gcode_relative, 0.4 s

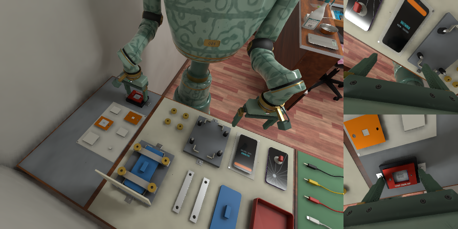R 212 -299 35, 1 0 -100, -38 -92 0, 83. L 373 174 104, 0 0 -100, 0 -100 0, 110. Base. Camera 709 -128 602, -58 0 -82, -7 100 5

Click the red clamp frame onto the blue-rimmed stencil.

T1 G91 G1 X0.1 Y-0.1 Z18.1
